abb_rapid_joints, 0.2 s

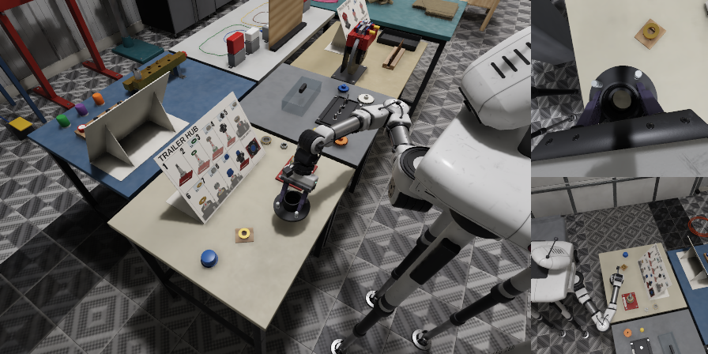R joints 61 86 -86 139 -77 69 -24, 532 156 101, -10 48 -87, 98 20 0, 58. Torso joints 601. Base. Camera 192 643 944, 44 -47 -77, -73 -68 0
MoveAbsJ [60.5,86.1,-85.5,139.1,-77.2,68.7,-24.4], vmax, fine, tool0;
g_MoveTo 57.9;
Set_torso [600.5];
Set_base [0.0,0.0,0.0];

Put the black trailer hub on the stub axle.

MoveAbsJ [60.6,87.8,-80.8,138.6,-72.7,70.5,-24.3], vmax, fine, tool0;
g_MoveTo 44.4;
Set_base [0.0,-0.1,0.0];
